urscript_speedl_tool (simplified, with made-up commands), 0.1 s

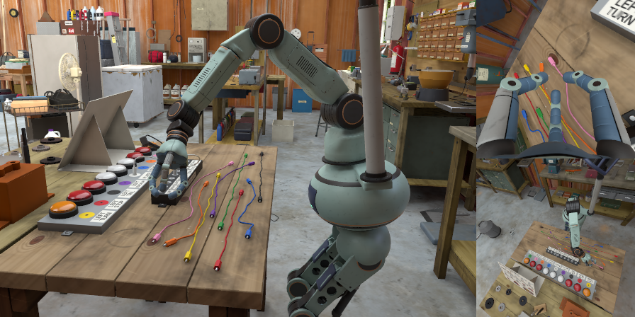R -190 372 1001, -12 67 -73, -7 73 68, 29, tips 0 -22 147, 19 11 147, -20 12 146. Base. Camera 464, 0 27 96, 100 -1 0

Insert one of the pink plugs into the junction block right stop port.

speedl(in_tool([-0.043, -0.001, 0.117, 0.12, -0.03, 0.54]), a=5)
rq_move(202)
set_thumb([0.000, 0.000, 0.000])
set_index([0.000, 0.000, 0.000])
set_middle([0.000, 0.000, 0.000])
set_base([0.000, 0.000, 0.00])
